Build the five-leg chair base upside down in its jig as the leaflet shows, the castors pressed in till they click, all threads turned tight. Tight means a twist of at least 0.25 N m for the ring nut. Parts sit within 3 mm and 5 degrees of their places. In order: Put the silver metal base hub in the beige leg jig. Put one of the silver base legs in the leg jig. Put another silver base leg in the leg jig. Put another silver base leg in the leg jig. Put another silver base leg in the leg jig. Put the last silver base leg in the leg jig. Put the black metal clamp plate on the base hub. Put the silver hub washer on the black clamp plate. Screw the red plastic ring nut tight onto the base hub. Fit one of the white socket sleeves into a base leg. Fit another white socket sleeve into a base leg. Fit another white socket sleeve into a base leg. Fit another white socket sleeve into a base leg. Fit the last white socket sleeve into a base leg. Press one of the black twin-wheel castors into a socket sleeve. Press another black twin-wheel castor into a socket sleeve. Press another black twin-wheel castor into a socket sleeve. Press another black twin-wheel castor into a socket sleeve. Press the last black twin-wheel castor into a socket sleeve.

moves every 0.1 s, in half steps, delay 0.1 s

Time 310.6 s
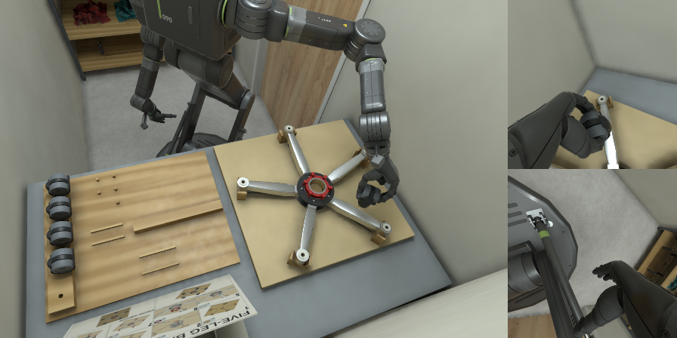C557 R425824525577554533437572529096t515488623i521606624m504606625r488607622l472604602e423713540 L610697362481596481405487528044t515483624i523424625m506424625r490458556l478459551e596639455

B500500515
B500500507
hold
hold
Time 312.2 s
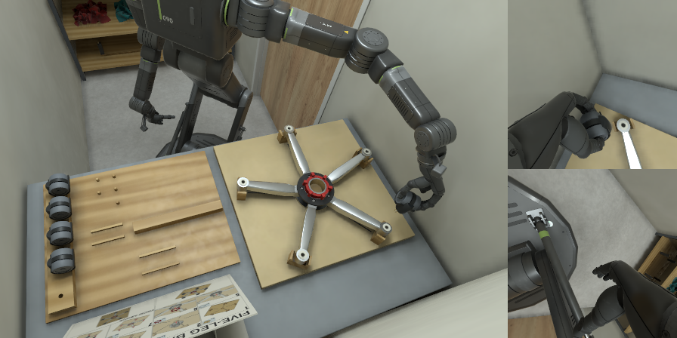C557 R424824523576554536436572526096t515488623i521606624m504606625r488607622l472604602e420713537 L637696356468594486409474533044t515483624i523424625m506424625r490458556l478459551e595638442

L496498498
hold
hold
hold
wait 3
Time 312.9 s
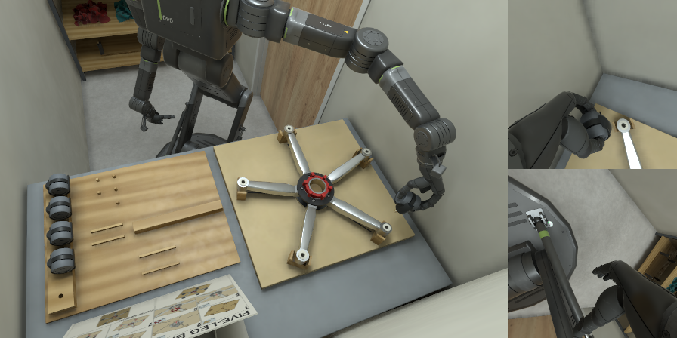C557 R424824523576554536436572526096t515488623i521606624m504606625r488607622l472604602e420713537 L637696356468594486409474533044t515483624i523424625m506424625r490458556l478459551e595638442

L491498490
L486500481499500502500
L480504472497500501500
L478506466
L476510465497500501500
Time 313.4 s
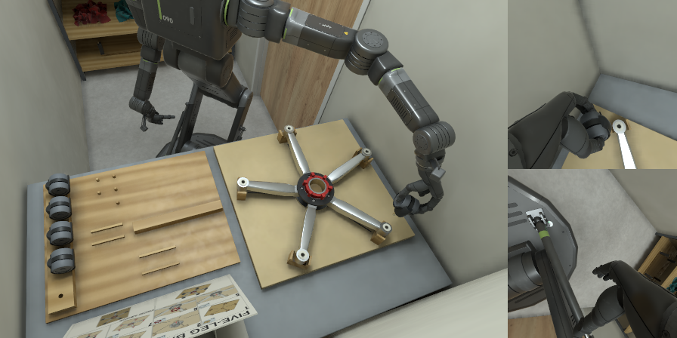C557 R424824523576554536436572526096t515488623i521606624m504606625r488607622l472604602e420713537 L635697353468593485409474533044t515483624i523424625m506424625r490458556l478459551e594637439

L479516469
L486520481
L492520492
L498518499
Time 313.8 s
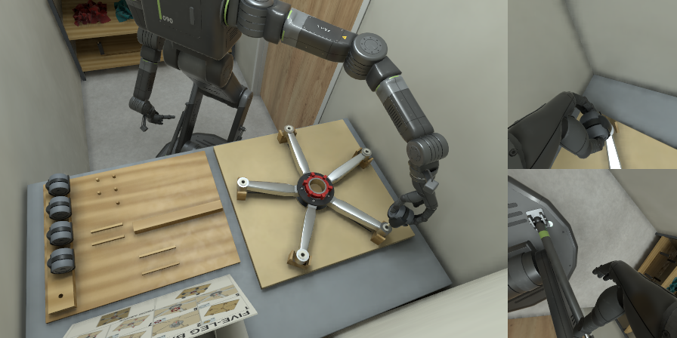C557 R424824523576554536436572526096t515488623i521606624m504606625r488607622l472604602e420713537 L631701346467593484410474534044t515483624i523424625m506424625r490458556l478459551e592637433

L498512499
L501504498
L503498497
L505498498
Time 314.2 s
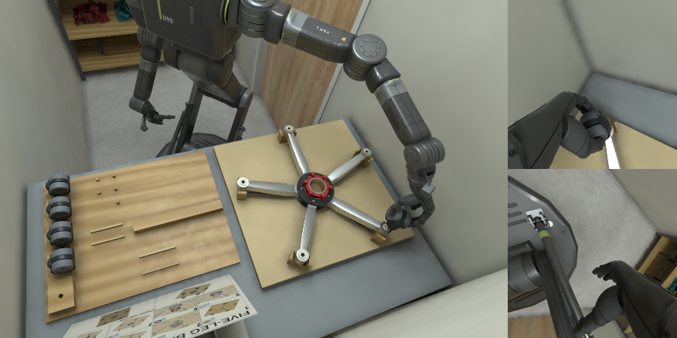C557 R424824523576554536436572526096t515488623i521606624m504606625r488607622l472604602e420713537 L632704346467593484410474534044t515483624i523424625m506424625r490458556l478459551e591637432

L503498497499500497500
L495498502497498486500
L484498506492498473500
L477498507488500467500i499517496m500517495r500499500e520510559
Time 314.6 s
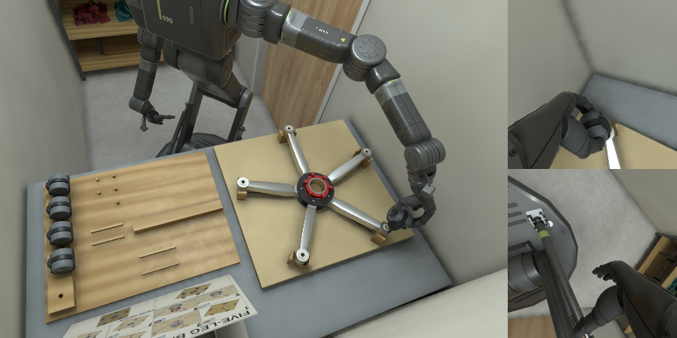C557 R423824523576554536436572526096t515488623i521606624m504606625r488607622l472604602e420713537 L632704346473595483408479533044t515484624i523425625m506425625r490458556l478459551e593637436

L475500507488500467500
L481506503492500479500
L489510500
L494506499
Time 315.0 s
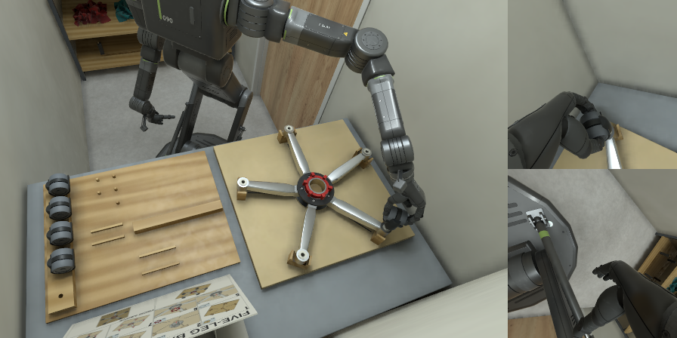C557 R424824523576554536436572526096t515488623i521606624m504606625r488607622l472604602e420713538 L629705347490597477406498534044t515483624i524425625m507424625r490457556l478459551e595638442

hold
hold
hold
hold
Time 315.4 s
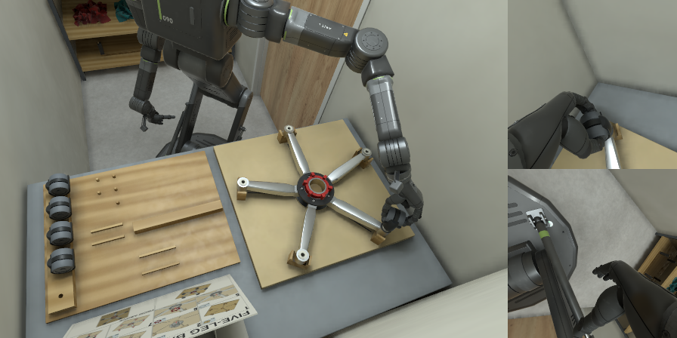C557 R424824523576554536436572526096t515488623i521606624m504606625r488607622l472604602e420713537 L629706347490597477406499534044t515483624i524425625m507424625r490457556l478459551e595638442

L496504498t504458485i498520495m499520493
L496510498t505452481i498523494m498523492
L496516494t506452480i498524493m498524491
L495518491t506452480m499524491
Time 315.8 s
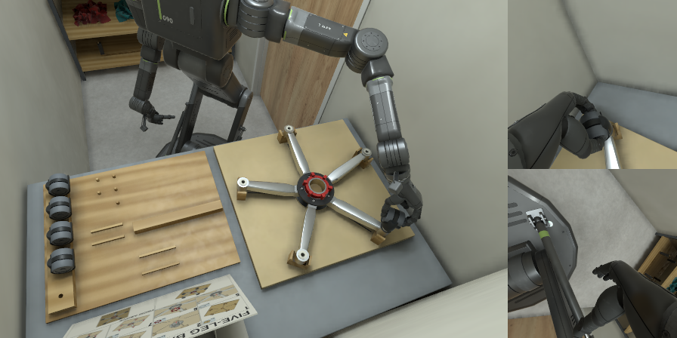C557 R424824523576554536436572526096t515488623i521606624m504606625r488607622l472604602e420713537 L628708347490597477406499534043t514483624i524425625m506424625r490457556l478459551e595638441

L493526491
L493532486
L494534484
L492538483
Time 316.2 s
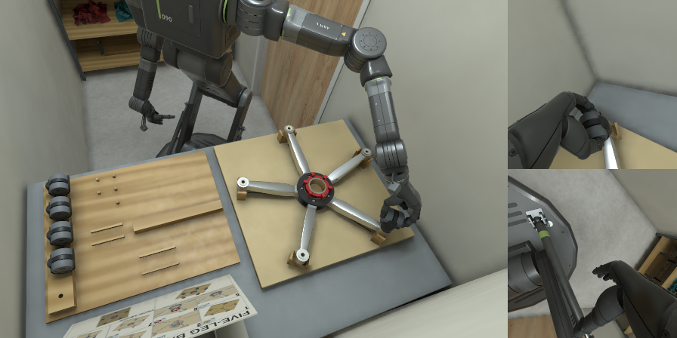C557 R423824524576554536436573526096t515488623i521606624m504606625r488607622l472604602e420713537 L628708347491597476406500534043t514483624i524425625m506425624r490457556l478459551e594637438

hold
L493536486
L496520494
L498504499
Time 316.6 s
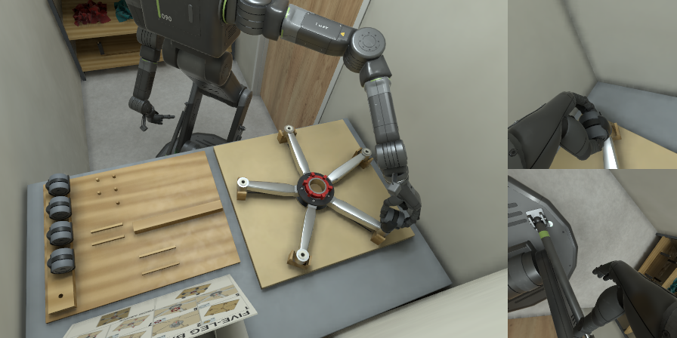C557 R423824524576554536436573526096t515488623i521606624m504606625r488607622l472604602e420713537 L628709347491597476406499533043t514483624i524425625m506425624r490457556l478459551e594637438

L498502499
hold
L495502496498502499500
hold
